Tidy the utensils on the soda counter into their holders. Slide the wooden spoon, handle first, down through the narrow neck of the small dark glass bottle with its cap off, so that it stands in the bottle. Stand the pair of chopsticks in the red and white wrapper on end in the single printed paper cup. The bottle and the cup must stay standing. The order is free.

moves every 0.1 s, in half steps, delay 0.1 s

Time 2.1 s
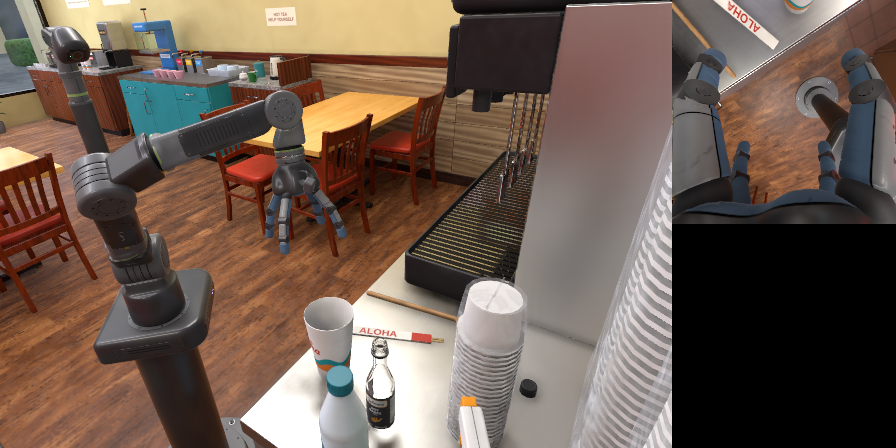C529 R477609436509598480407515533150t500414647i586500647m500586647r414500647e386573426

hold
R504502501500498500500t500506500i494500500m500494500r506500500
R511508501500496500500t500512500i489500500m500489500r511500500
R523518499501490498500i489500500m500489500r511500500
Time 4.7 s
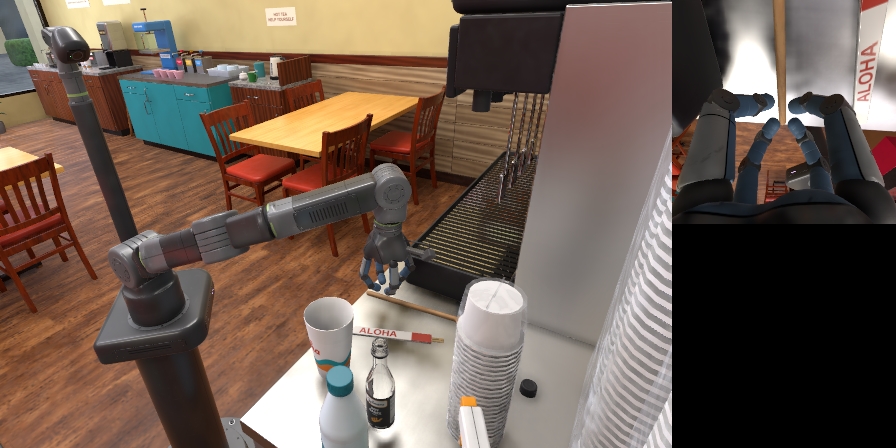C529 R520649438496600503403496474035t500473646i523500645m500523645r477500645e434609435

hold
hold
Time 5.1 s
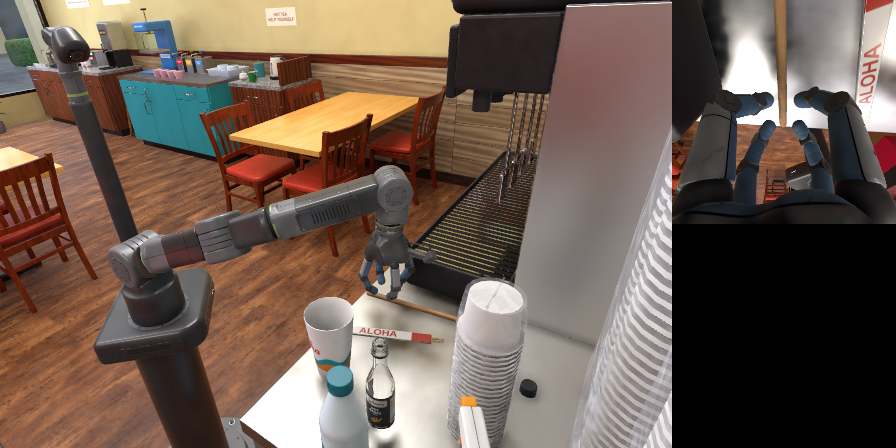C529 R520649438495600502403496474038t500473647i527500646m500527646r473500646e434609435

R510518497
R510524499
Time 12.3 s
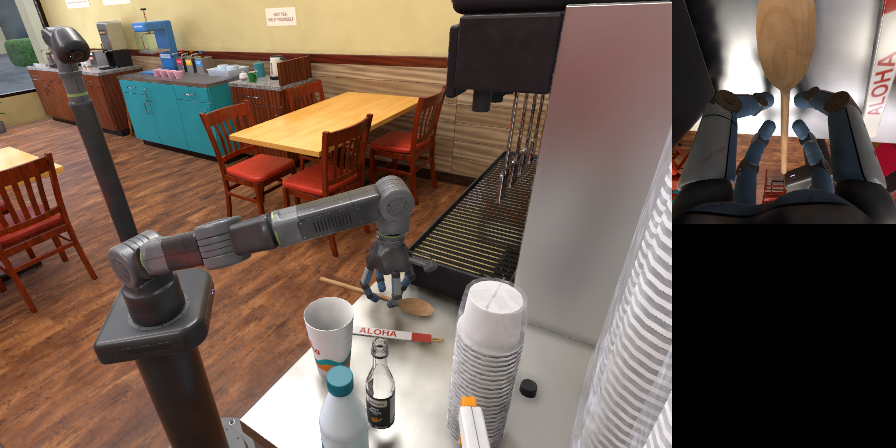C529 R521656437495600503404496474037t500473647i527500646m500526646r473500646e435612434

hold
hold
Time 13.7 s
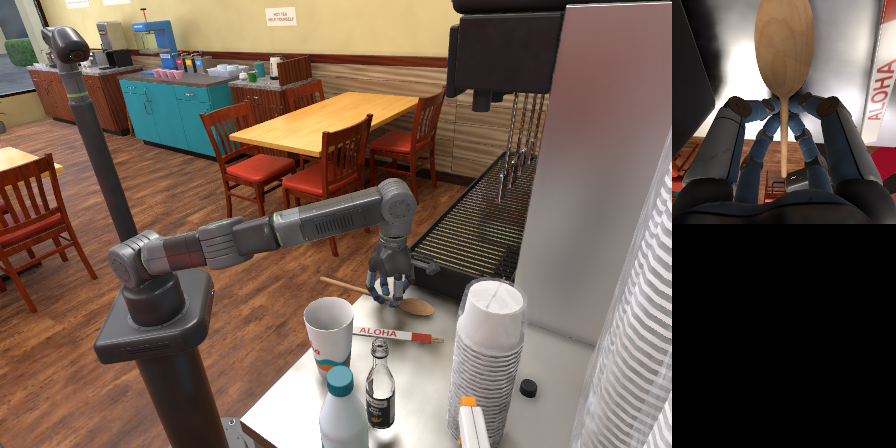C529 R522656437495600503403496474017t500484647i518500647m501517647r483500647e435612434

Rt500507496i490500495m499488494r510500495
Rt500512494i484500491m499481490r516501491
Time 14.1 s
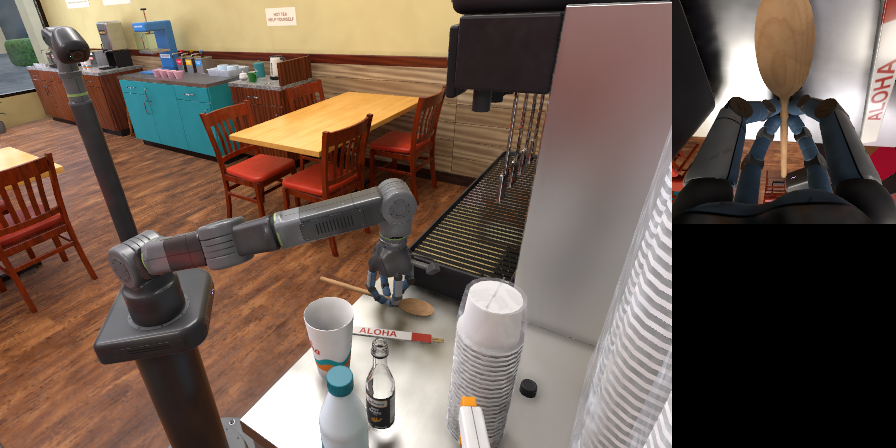C529 R521656437495600503403496474010t500486646i513503645m503512645r488498645e435612434

Ri489495494m496486492r510505494
Ri489494494m495486492r509506495
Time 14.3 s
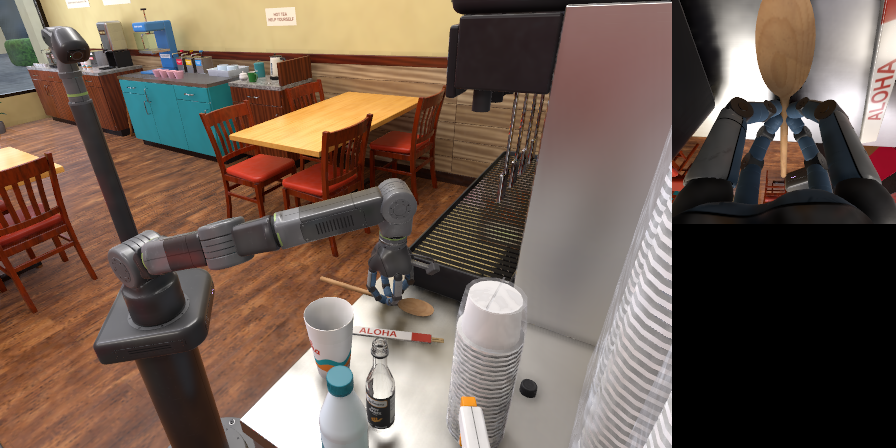C529 R521656437495600503403496474009t500486646i512503644m503512645r490497643e435612434

hold
hold
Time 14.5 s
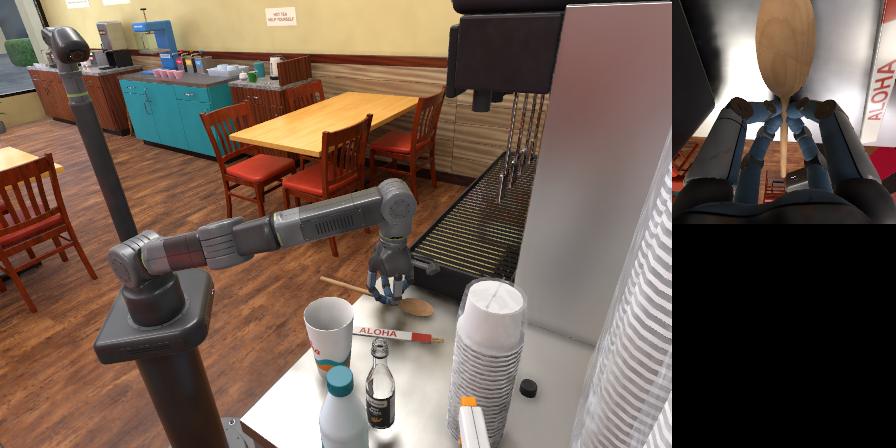C529 R522656437495600502404496474009t500486645i512503644m503512645r490497644e435612434

R500496500i489493494r509507495
R500488500
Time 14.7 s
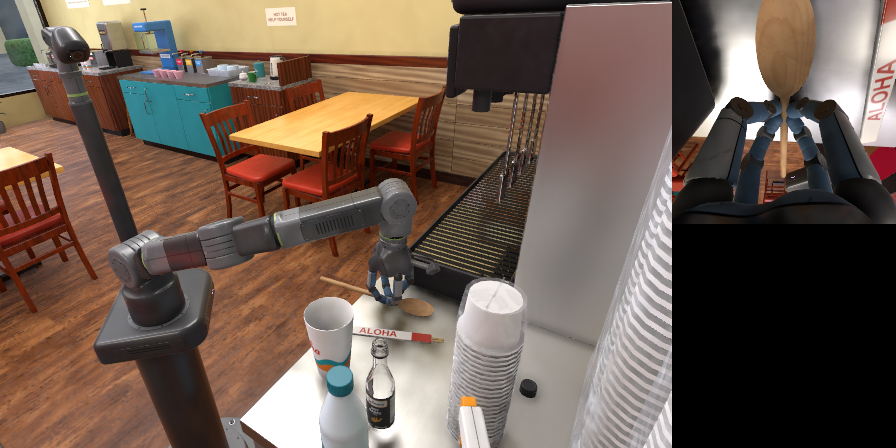C529 R522656437495600502404496474009t500486645i512503644m503512645r490497644e435612434

R498466494497502497500i489491494m494486492r509508495
R496440489496502493500
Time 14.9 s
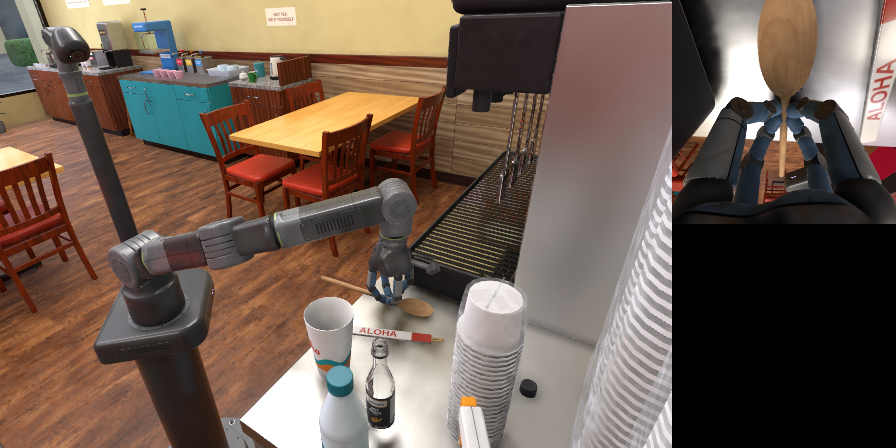C529 R522655437495600502403496474009t500486645i512503644m502511645r490497644e435612435

R494412473489506485500t500511493i489490494r510509494e473448494
R490392455485508477500e454432481
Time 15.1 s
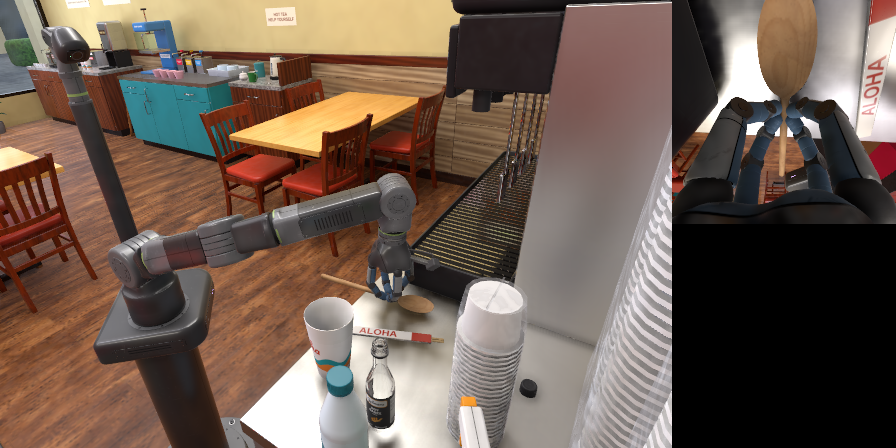C529 R521650436497600501403498475007t500488644i512502644m502511645r489497644e434609435

R488382439476512470500t500508496i488490493r511510494
R489378430472514463500
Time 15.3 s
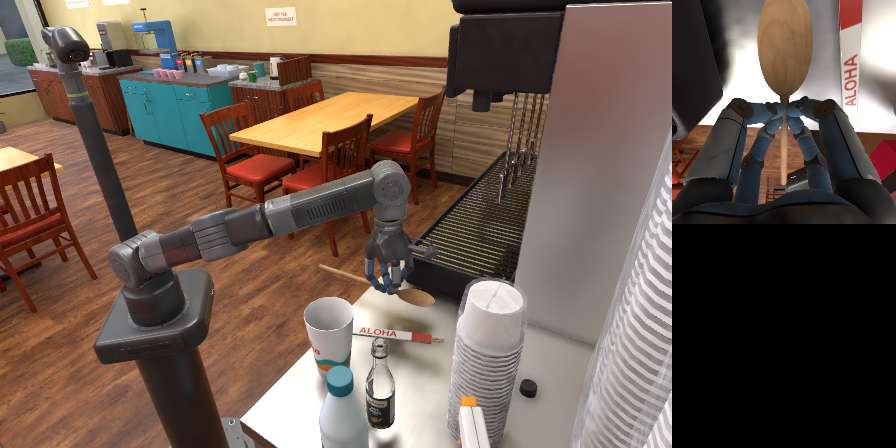C529 R521643433502600497403501477006t500489644i513501645m503511645r489498644e432605434

R491380421468514457500i487490492m492486492
R493382416465516454500
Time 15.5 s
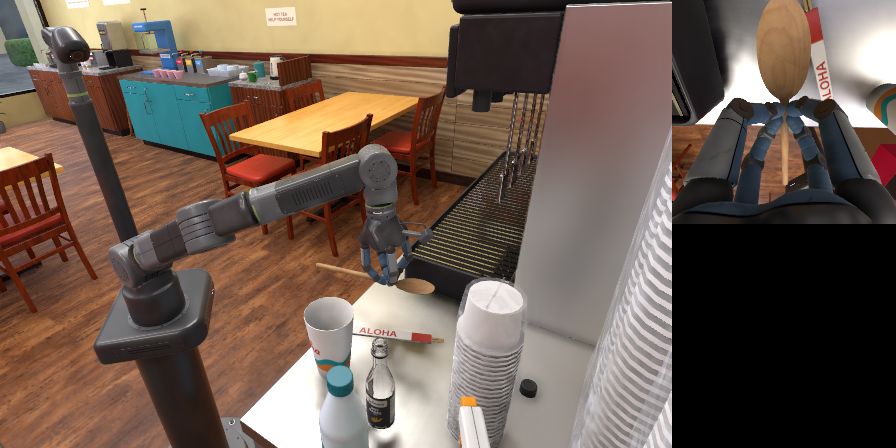C529 R520631425514598487403512481006t500489644i513501645m504511645r489499645e422596429

R495390414462516451500
R497394415460516452500m491486492r512509493
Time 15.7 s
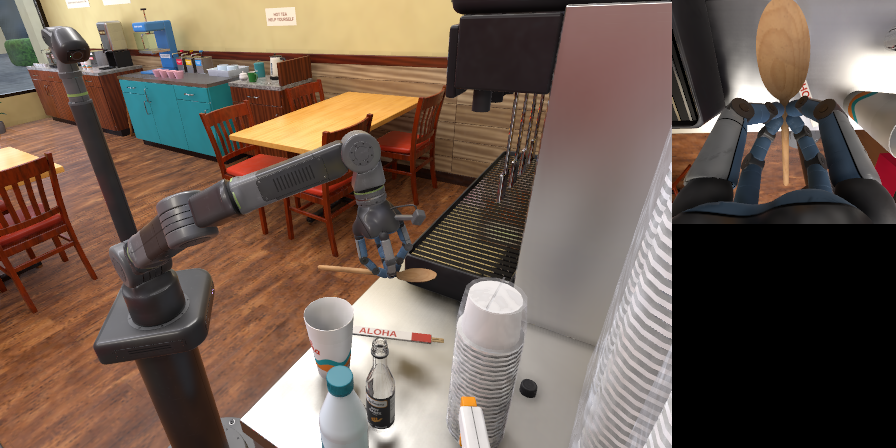C529 R520623420523595480404520483006t500489644i513501645m503511645r489499645e419593427

R498398413459516450500e415440488
R500398412460516452500e422446499
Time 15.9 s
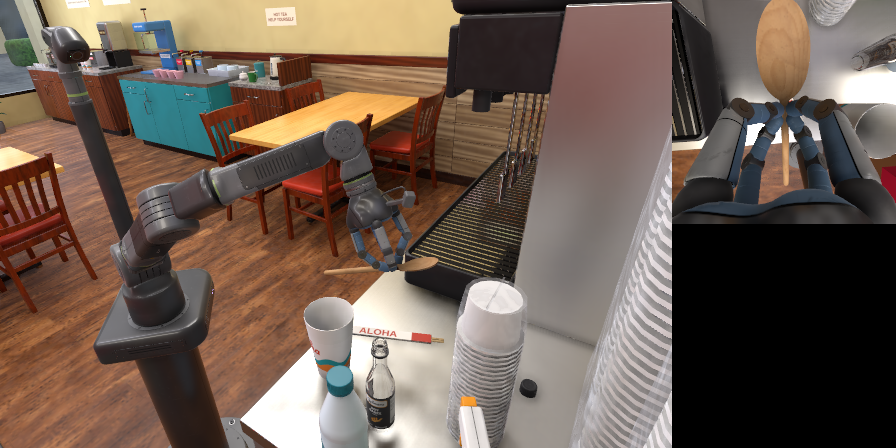C529 R520614412535588468406532484006t500489644i513501645m503511645r489499645e411588425

R497398409458518450500i486490491m490486492
R497396407456518451500
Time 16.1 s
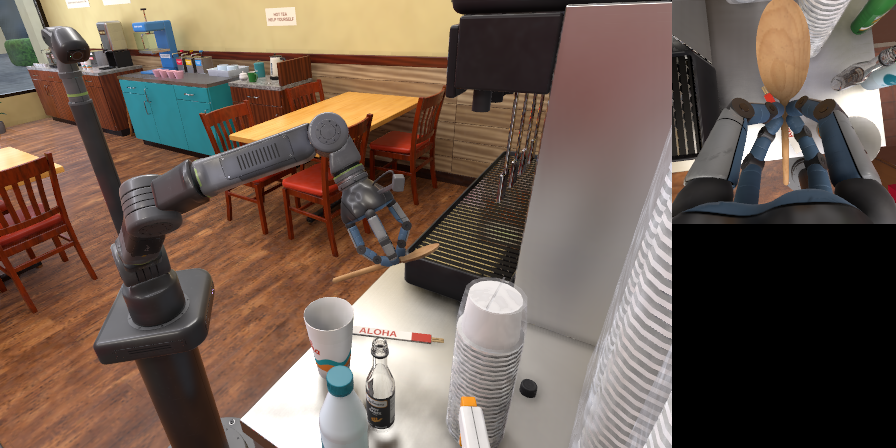C529 R521603403547575454412545484006t500489644i513501645m503511645r489499645e402581425

R492394406454520451500
R488394405454518453500t501507496i486489491m489486492r512510492
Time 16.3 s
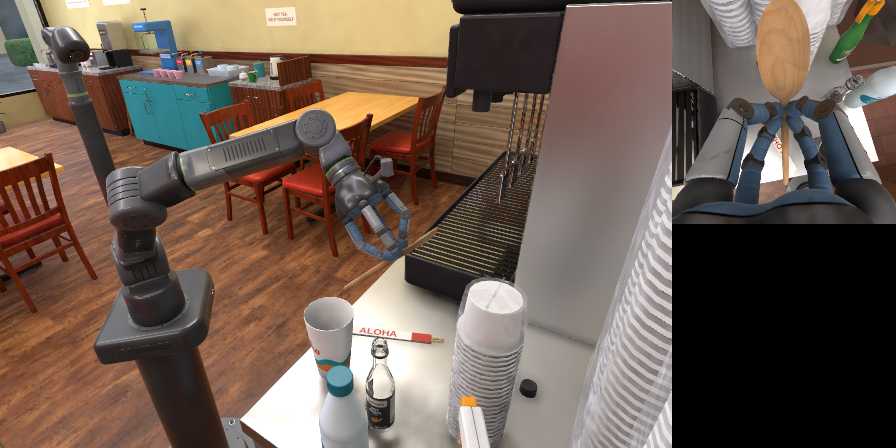C529 R520594394554561442419555482006t500489644i513501645m503511645r489499645e397578426

R480392406453518456500
R473394404452518460500
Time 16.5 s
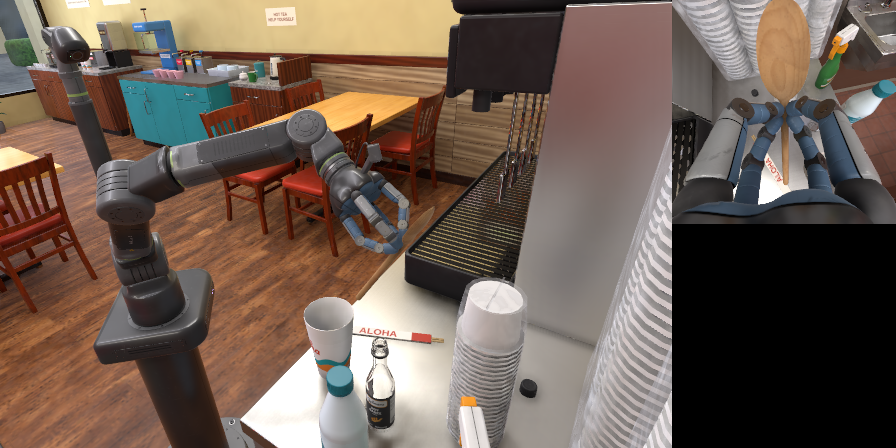C529 R520585386558545432425563479006t500489644i513501645m503511645r489499645e393575427

R469398407453516464500i486499492m497485492r513501492
R469408413457516467500e477482515
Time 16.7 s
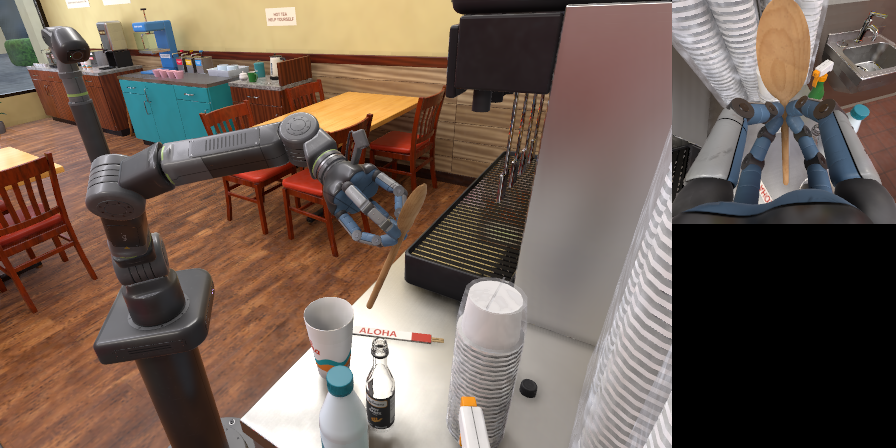C529 R517575378558529424432568474006t500489644i513501645m503511645r489499645e390573428

R472426429463512476500
R478448450474508483500
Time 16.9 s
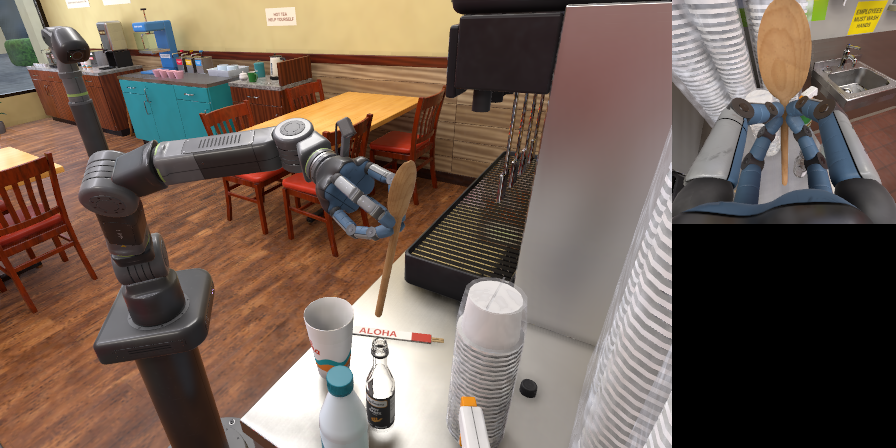C529 R515569372557517420436570469006t500489644i513502645m503511645r489498644e389573428

R487470471484504490500
hold
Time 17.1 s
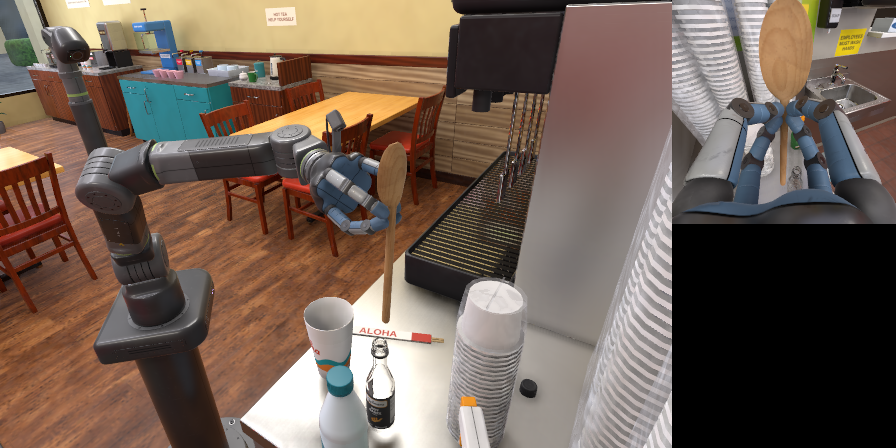C529 R513563366555505417439571464006t500489644i513502645m503511645r489498644e388572429

R499494496498502499500i486498492r513504493
hold
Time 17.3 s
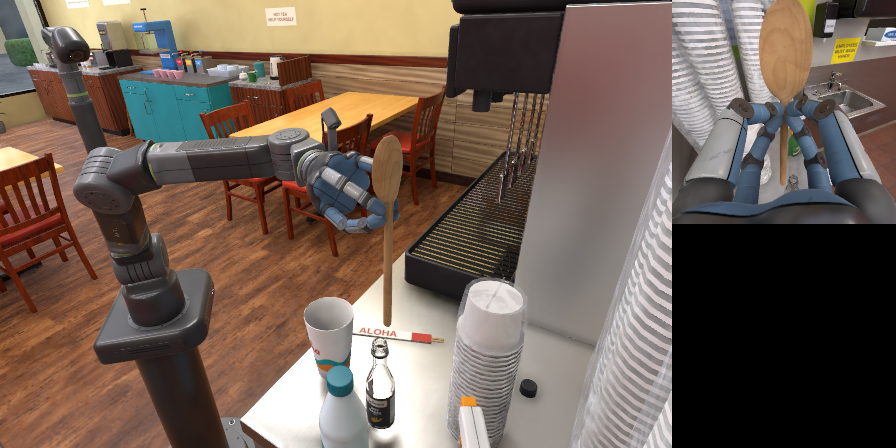C529 R512562366555503417440571463006t500489644i513502645m503511645r489498644e388572429

hold
hold
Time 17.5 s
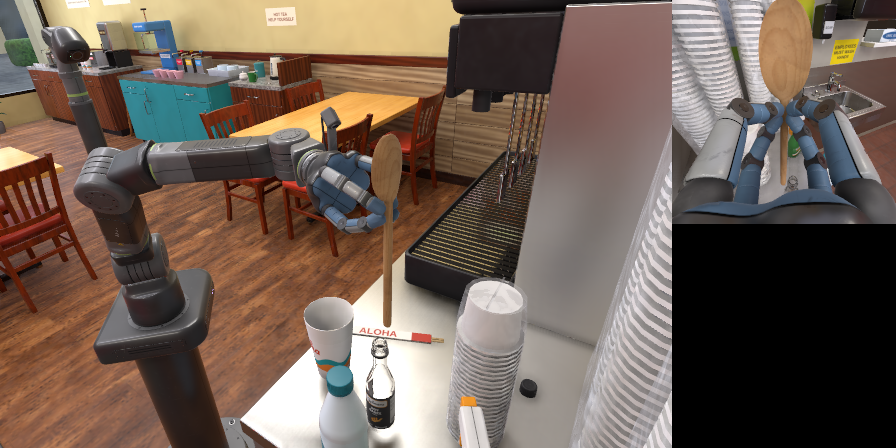C529 R512562365555503416440571463006t500489644i513502645m504511645r489498645e388572429

R500502500
R497502497498500501500i486497492r513504492
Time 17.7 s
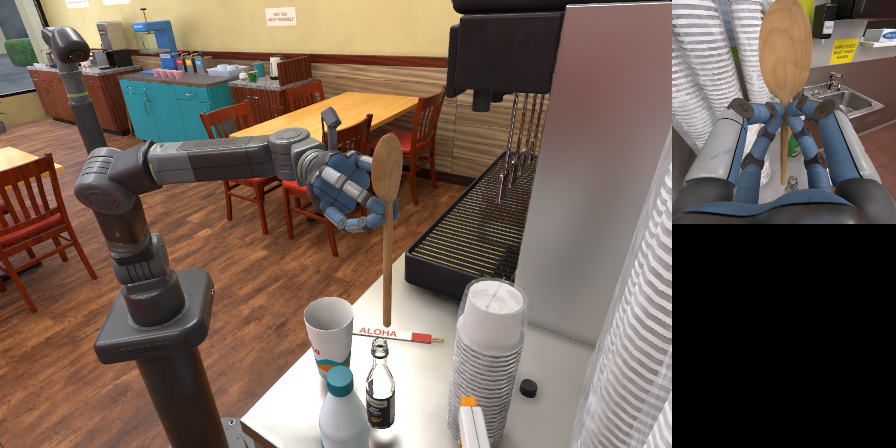C529 R512562365555503416440571463006t500489644i513502645m504511645r489498645e388572429

R494504495498500499500
R493506492496500499500
